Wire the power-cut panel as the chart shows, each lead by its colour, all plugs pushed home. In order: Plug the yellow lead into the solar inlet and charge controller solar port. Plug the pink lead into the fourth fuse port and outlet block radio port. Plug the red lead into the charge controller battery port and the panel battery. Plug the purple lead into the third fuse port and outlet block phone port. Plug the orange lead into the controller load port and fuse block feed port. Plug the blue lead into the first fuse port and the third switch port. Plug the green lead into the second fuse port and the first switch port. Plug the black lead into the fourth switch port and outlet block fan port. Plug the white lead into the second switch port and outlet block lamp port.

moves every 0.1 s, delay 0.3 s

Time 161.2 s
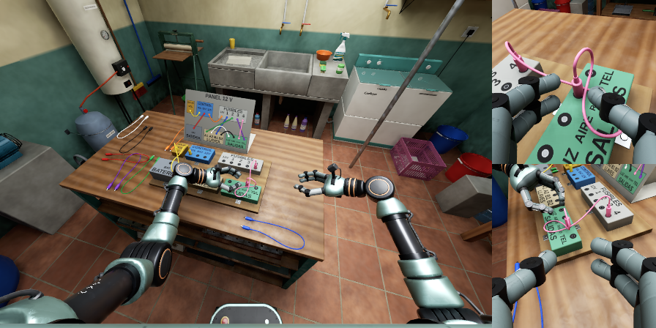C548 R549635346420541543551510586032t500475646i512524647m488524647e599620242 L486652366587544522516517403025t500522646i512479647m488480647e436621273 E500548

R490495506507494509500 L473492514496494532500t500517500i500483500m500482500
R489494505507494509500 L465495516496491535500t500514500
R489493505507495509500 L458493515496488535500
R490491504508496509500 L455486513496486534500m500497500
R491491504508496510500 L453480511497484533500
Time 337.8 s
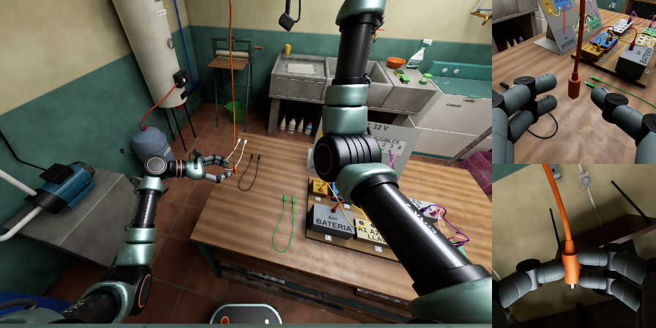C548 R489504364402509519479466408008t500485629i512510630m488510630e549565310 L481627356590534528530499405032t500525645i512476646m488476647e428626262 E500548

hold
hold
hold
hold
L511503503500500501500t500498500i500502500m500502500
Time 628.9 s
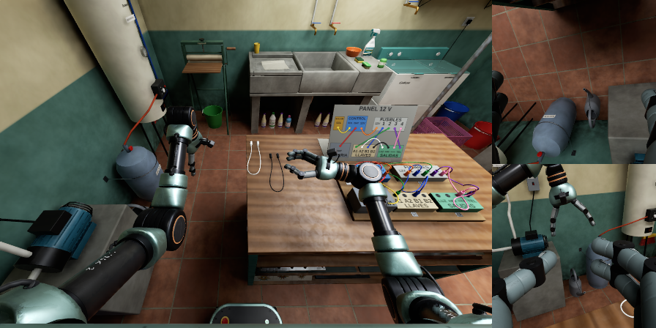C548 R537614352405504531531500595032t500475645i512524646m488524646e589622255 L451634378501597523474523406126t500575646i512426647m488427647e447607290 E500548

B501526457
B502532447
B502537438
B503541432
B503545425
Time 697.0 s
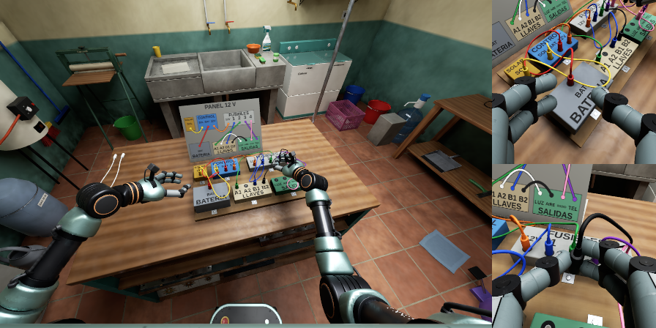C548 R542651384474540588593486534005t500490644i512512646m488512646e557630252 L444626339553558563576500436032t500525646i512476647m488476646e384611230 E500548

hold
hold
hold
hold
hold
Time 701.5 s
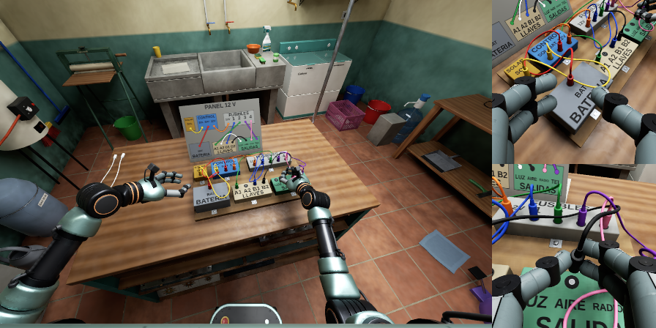C548 R545657377480542588595485529005t500490644i512512646m488512646e557631246 L444626339553558563576500436032t500525646i512476647m488476646e384611231 E500548

hold
hold
R500502499499499499500
R500506499497499497500
R500511499495499497500
R500513499496499497500
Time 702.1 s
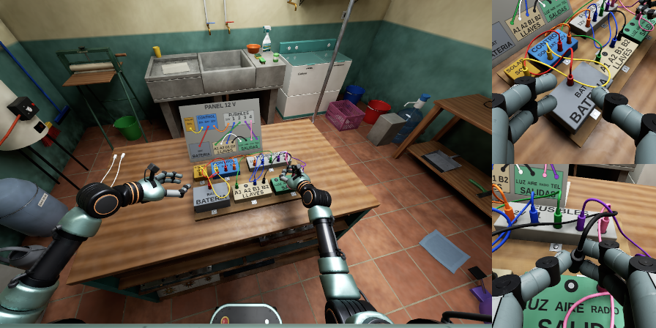C548 R546655377480542588595485529005t500490644i512512646m488512646e557631245 L444626339552558563576500436032t500525646i512476647m488476646e384611231 E500548

R501511499498499498500
R501507499499499499500
R501503499
hold
hold
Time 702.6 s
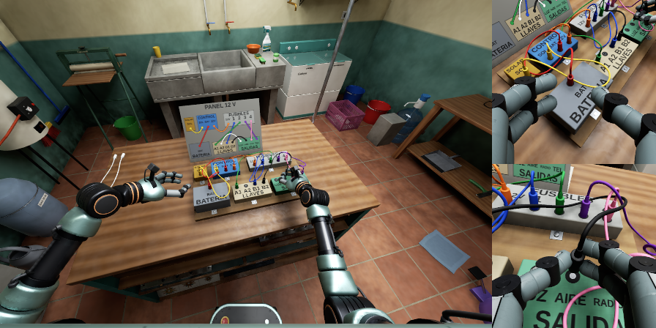C548 R545661377480548585593483532005t500490644i512512646m488512646e557631247 L444626339552558563576500436032t500525646i512476647m488476646e384611231 E500548

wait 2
R501501499499501500500
R501502499
R500503499500500500500
R501503499
R501503499
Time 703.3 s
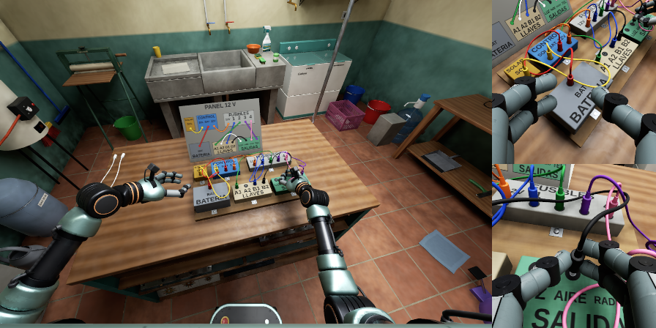C548 R546662377480549585593482532005t500490644i512512646m488512646e557631248 L444626339553558563576500436032t500525646i512476647m488476646e384611231 E500548

R501502499
R501499499
hold
hold
hold
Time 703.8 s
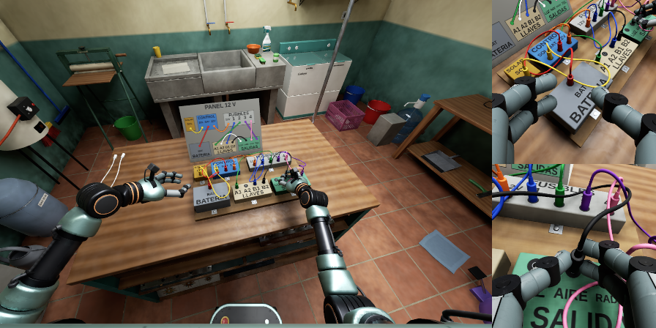C548 R546664377480549585593482532005t500490644i512512646m488512646e557631248 L444626339553558563576500436032t500525646i512476647m488476646e384611231 E500548

hold
hold
hold
R500501499
R500503499
R500505498
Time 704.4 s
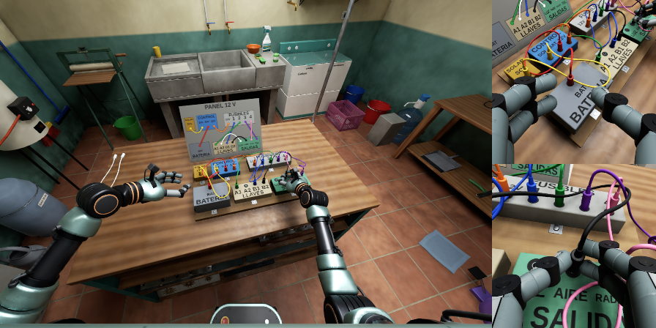C548 R546664377480549585593482532005t500490644i512512646m488512646e557631248 L444626339553558563576500436032t500525646i512476647m488476646e384611231 E500548

R501507498
R501509498
R501510498
R500511498
R500513498
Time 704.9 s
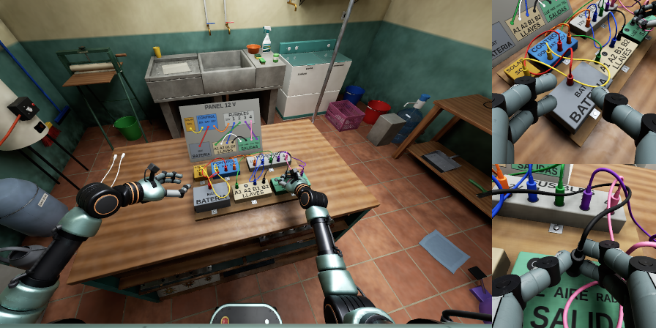C548 R546664377480548585593482532005t500490644i512512646m488512646e557631248 L444626339553558563576500436032t500525646i512476647m488476646e384611231 E500548

R500515497
R501513498
hold
hold
R501505498499500500500t500514493i500488495m500487495 L496501509502501505500t500507500i500493500m500493500
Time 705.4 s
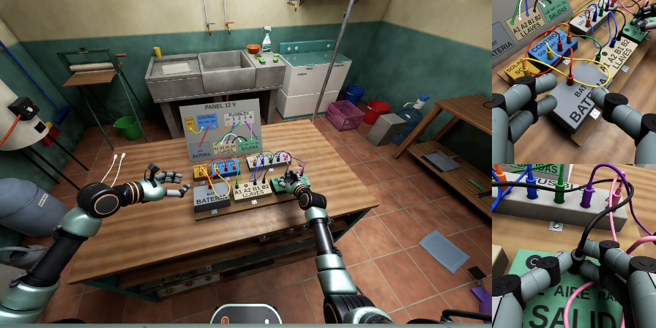C548 R546666378481547586593482531004t500491644i512512646m488512646e557631249 L444626340553558563576500436032t500525646i512476647m488476646e385611232 E500548

R500500499500500500500t500505498i500495498m500495498 L489502518505502510500t500514500i500486500m500486500
R500500500t500493501i500504500m500504500 L483503526508502516500
Rt500489502i500508501m500508501 L479503529508503519500
Rt500488502i500508501m500508501 L478503532508504522500
R501498497i500507500 L479503532507505523500
R504490487t500497500i500503500 L481503532505505523500
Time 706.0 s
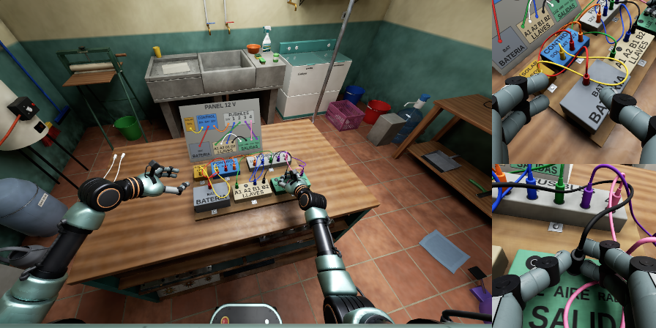C548 R545666377481547586593481531009t500488644i512514646m488514646e557631248 L438627347544561566573518434055t500537646i512464647m488465647e390615238 E500548

R507481477i500501500m500501500 L484502531503506523500
R507467471i500499500 L488501529501508523500
R505456472500498501500m500499500 L492500527500509522500
R498455479498494502500 L497499525498511521500
R489463487495488503500t500496500i500503500m500503500 L502497524497512521500
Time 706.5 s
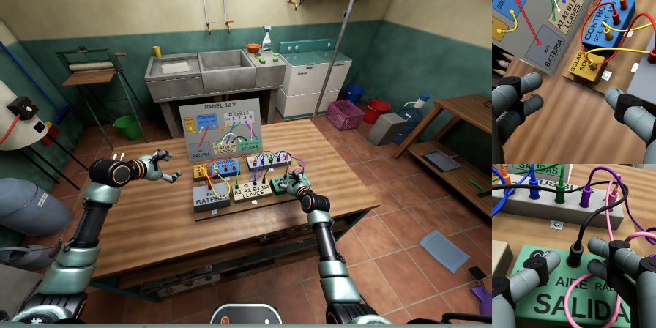C548 R547662372481548586593482531025t500478646i512521647m488521647e558632242 L428629363527568569554548431059t500539646i512462647m488462646e401620250 E500548

R479483491493480505500m500504500 L507495523495513520500
R473502490492472507500 L511493520494514519500
R473507487494468511500i500502500 L515490516494516518500
R478501486498468513500 L518488513493516516500
R486491486502470516500 L520486511493516515500
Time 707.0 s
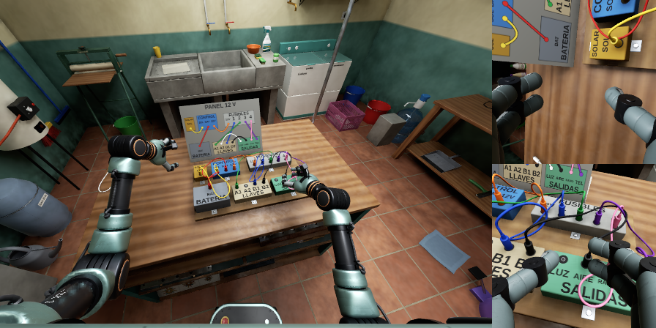C548 R541645362460552575585490552030t500476645i512523647m488523647e567631241 L427629378512579560513559420059t500539646i512462647m488462646e420618274 E500548

R495481487506473519500 L521483509493517515500
R506471490510477522500 L523482506492518514500
R515465494513482524500 L523481505492518513500
R518467498513488520500 L520483503494514510500
R515475499510494514500 L514487501496510507500
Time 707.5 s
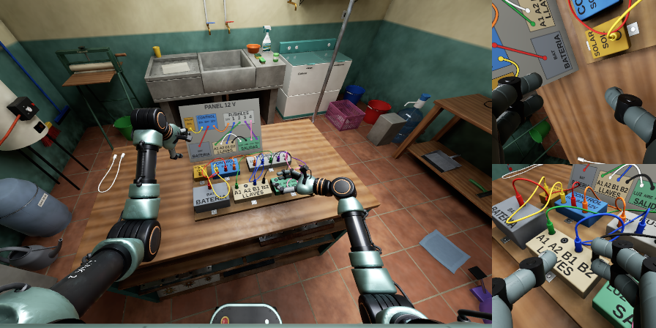C548 R531643354419538545550505586032t500475645i512524647m488524647e578628248 L435623384505588548475548416059t500539646i512462647m488462646e433611287 E500548

R508486499505497508500 L506493499
R501494499
L498500498500500500500
hold
hold
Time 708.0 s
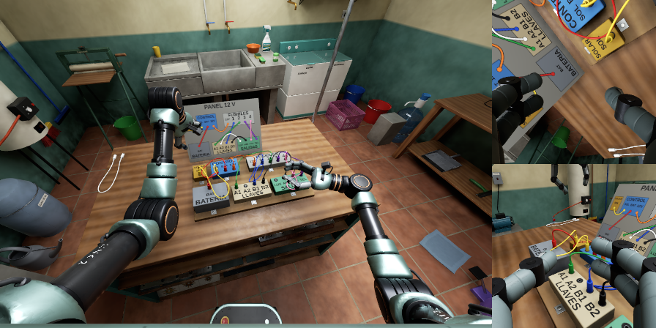C548 R538628353405503531531500595032t500475645i512524647m488524647e585623255 L444616386500592539450533420059t500539646i512462647m488462646e442602294 E500548

hold
hold
L499500498
hold
hold
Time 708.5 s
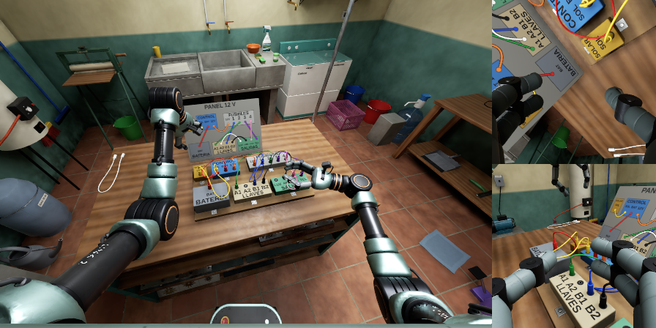C548 R538628353405504531531500595032t500475645i512524647m488524647e585624255 L444616386500592539449533420059t500539646i512462647m488462646e442602294 E500548

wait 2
Lt500506501i500494501m500494501
Lt500517503i500483503m500483503
Lt500528502i500476502m500471502
Lt500531499i500470499m500471499
Lt500520497i500478497m500479497
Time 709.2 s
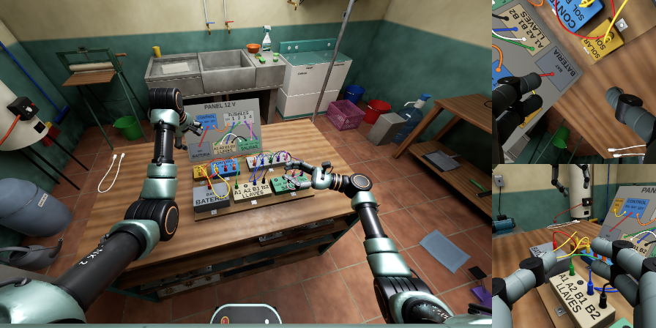C548 R538628353405504531531501595032t500475645i512524647m488524647e585624255 L444617386500592539450533420065t500541646i512460647m488460647e442603294 E500548

Lt500511497
hold
hold
Lm500499500
B499503499
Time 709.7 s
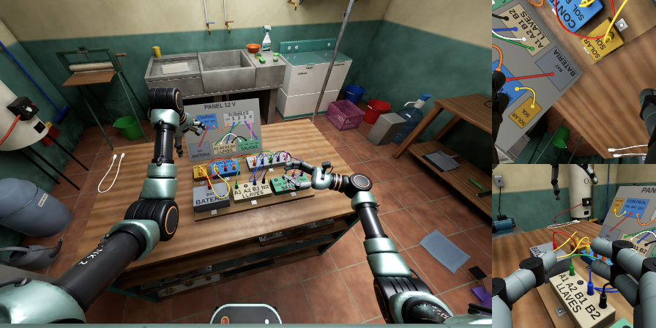C548 R538628353405504531531501595032t500475645i512524647m488524647e585624255 L444617386500592539450533420126t500574646i512427647m488427647e442603294 E500548

B497507497
B495513495
B493519493
B491524491
R497498498 B489529489
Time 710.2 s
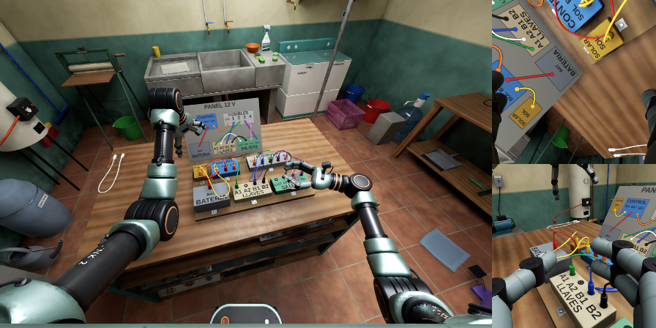C548 R538629353405503531531501595032t500475645i512524647m488524647e585623255 L444617386500592538450533420126t500575645i512427646m488426647e442603294 E500548

B488534487
B487538486
B485542484
B482547482
B481550481
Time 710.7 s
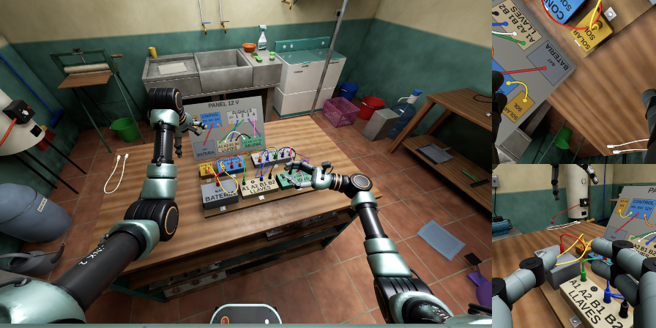C548 R538628353405504531531500595032t500475645i512524647m488524647e587624256 L444617386500592539450533420126t500575645i512427646m488426647e443603295 E500548

B480555480
B480559478
B479561477
B477564476
B477565475
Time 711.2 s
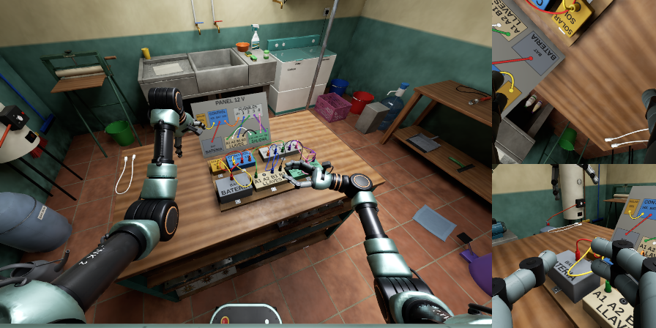C548 R538628353405503531531500595032t500475645i512524647m488524647e585624255 L444616386500592539450533420126t500575645i512427646m488426647e442603294 E500548

B476569473
B476569474
B474572473
B474572473
B475572473
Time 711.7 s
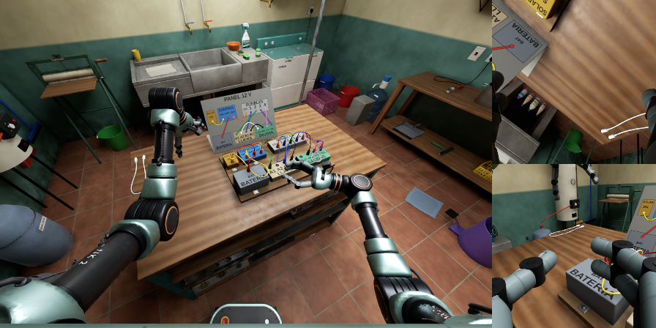C548 R538628353405504531531500595032t500475645i512524647m488524647e585624255 L444616386500592539450533420126t500575645i512427646m488426647e442603294 E500548

B475572473
B476570473
B476569474
B476568474
B477564476
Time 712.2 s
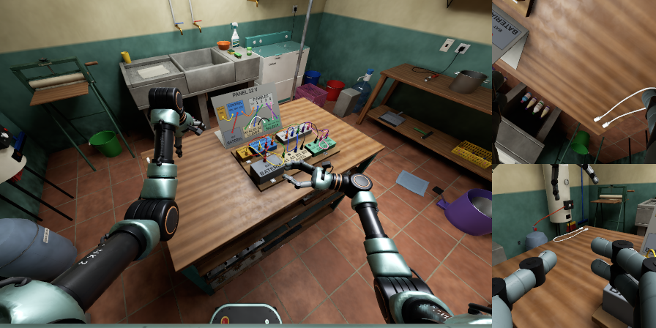C548 R538628353405504531531500595032t500475645i512524647m488524647e586624255 L444617386500592539450533420126t500575645i512427646m488426647e443603295 E500548

B477564476
B478561477
B479558478
B481554479
B482550481
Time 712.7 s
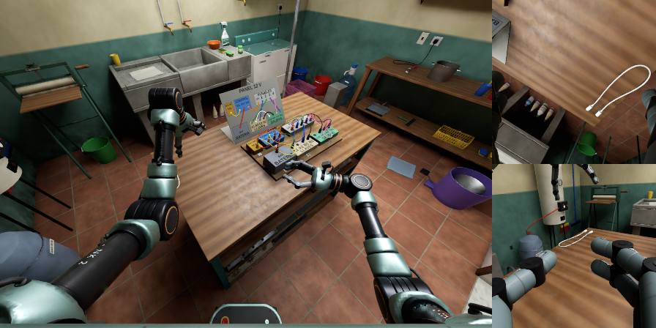C548 R538628353405504531531500595032t500475645i512524647m488524647e588624257 L444617386500592539450533420126t500575645i512427646m488426647e445603295 E500548

B483548482
B484543484
B486537486
B488533487
B490528489
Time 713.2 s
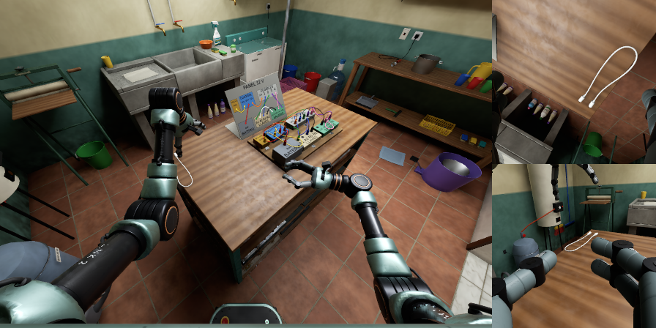C548 R538628353405504531531500595032t500475645i512524647m488524647e586624255 L444617386500592539450533420126t500575645i512427646m488426647e443603294 E500548

B492524491
B493518493
B495513495
B497507497
hold
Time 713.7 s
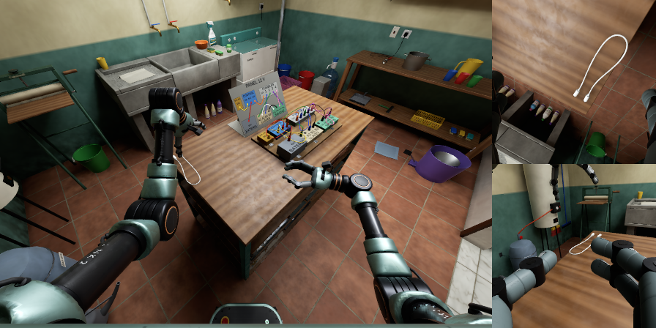C548 R538628353405504531531500595032t500475645i512524647m488524647e587624256 L444617386500592539450533420126t500575645i512427646m488426647e443603295 E500548

hold
hold
hold
hold
hold
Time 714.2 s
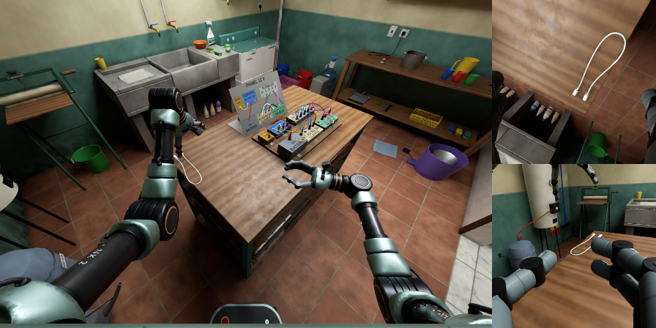C548 R538628353405504531531501595032t500475645i512524647m488524647e585624255 L444617386500592539450533420126t500575645i512427646m488426647e442603294 E500548

hold
hold
hold
B501501499
B503506497
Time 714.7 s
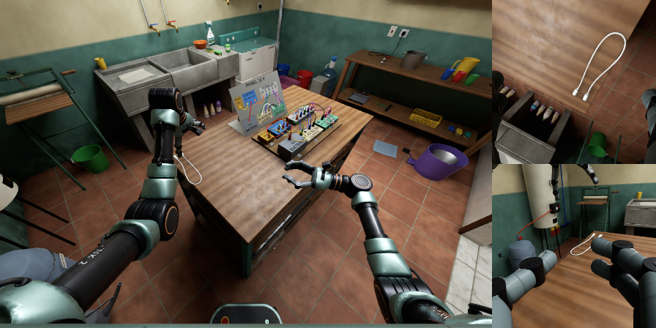C548 R538628353405504531531500595032t500475645i512524647m488524647e586624255 L444617386500592539450533420126t500575645i512427646m488426647e442603294 E500548

B506515494
B510525491
B515533487
B519541483
B521548481
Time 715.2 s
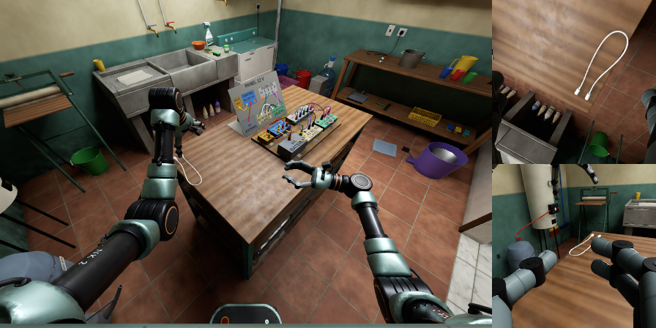C548 R537628353405503531531501595032t500475645i512524647m488524647e585624255 L443616386500592539449533420126t500575645i512427646m488426647e441603294 E500548

B524554478
B526558476
B528560475
B529563475
B529564474
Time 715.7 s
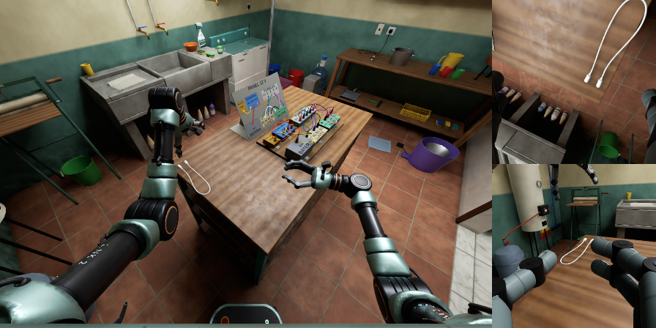C548 R538628353405504531531500595032t500475645i512524647m488524647e585624255 L444617386500592539450533420126t500575645i512427646m488426647e442603294 E500548

B529564474
B528563474
B526557477
B524552479
B522548480
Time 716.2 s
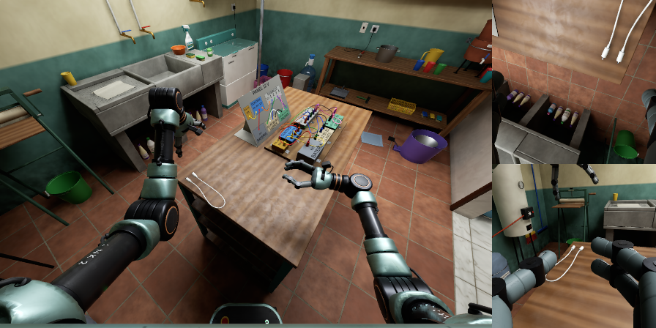C548 R538628353405504531531500595032t500475645i512524647m488524647e586624255 L444617386500592539450533420126t500575645i512427646m488426647e443603294 E500548

B518541483
B515535486
B511526489
B507517493
B503507497
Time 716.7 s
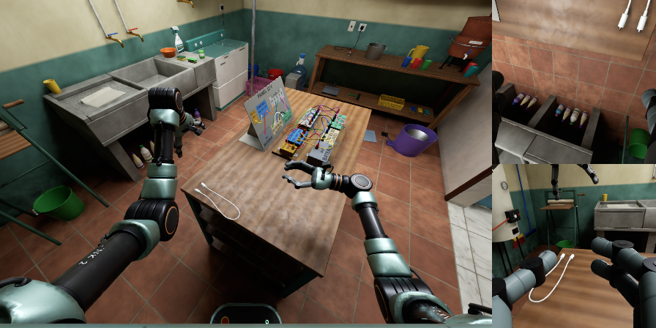C548 R538628353405504531531501595032t500475645i512524647m488524647e588623254 L444617386500592538450533420126t500575645i512427646m488426647e444603293 E500548

hold
hold
hold
hold
hold
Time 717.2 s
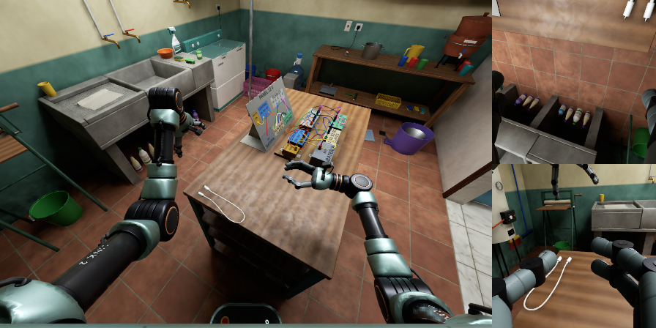C548 R538628353405504531531500595032t500475645i512524647m488524647e585624255 L444616386500592539450533420126t500575645i512427646m488426647e442603294 E500548

hold
hold
hold
hold
hold
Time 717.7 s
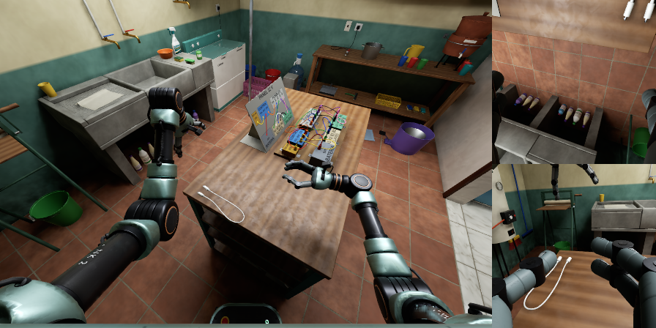C548 R538628353405504531531500595032t500475645i512524647m488524647e586624255 L444617386500592539450533420126t500575645i512427646m488426647e443603294 E500548

L498512493497500500500t500493500i500507500m500507500
L498526487494500500500t500488500i500512500m500512500
L497538480490500500500t500488500i500512500m500511500
L497544476489500500500t500490500i500511500m500511500
L497547473488500500500t500493500i500511500m500511500
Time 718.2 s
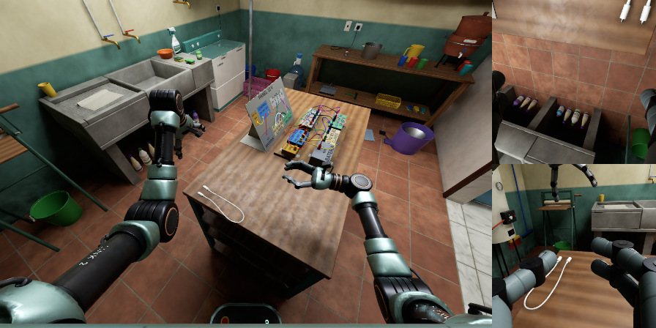C548 R538628353405504531531501595032t500475645i512524647m488524647e586624255 L443622383500594535450530419120t500569646i512433647m488432647e442605292 E500548

L498548472488500500500t500494500i500512500m500511500
L498547472489500500500t500495500i500511500m500511500
L497548471489500499500t500494500i500512497m500511499
L497548472490500499500t500493500i500512493m500511495
L498548475491500500500t500492500i500506497m500510492
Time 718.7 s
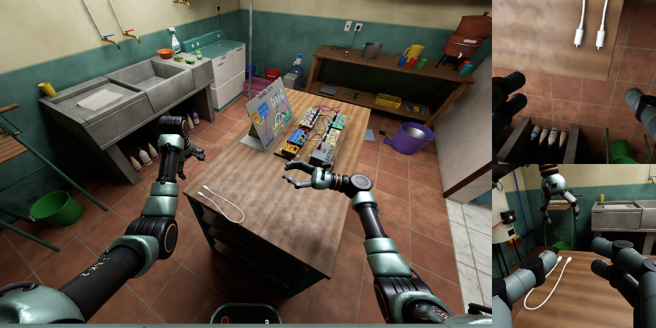C548 R538628353405504531531500595032t500475645i512524647m488524647e586624255 L442645371500599516450513415093t500558646i512448647m488447647e441611287 E500548

L498538482494500500500t500491499i500504495
L499528489497500500500t500491496i500501497
L499513495t500491492
Lt500497501i500503498m500503499
Lt500500499i500500499m500500499
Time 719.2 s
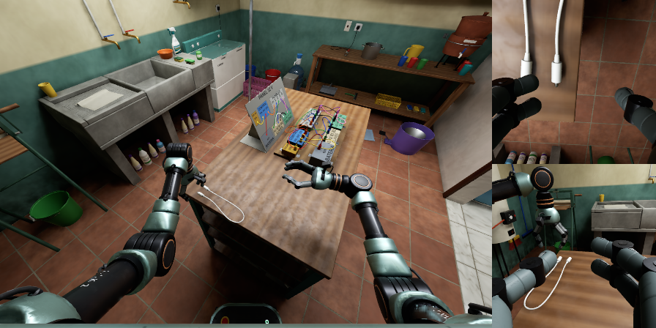C548 R538628353405504531531500595032t500475645i512524647m488524647e586624255 L441669359500600500450500414069t500547645i512461641m488462640e440617279 E500548

Lt500497498i500501500m500501500
Lt500491497i500504500m500504500
Lt500499497i500499500m500499500
Lt500501497
Lm500497500
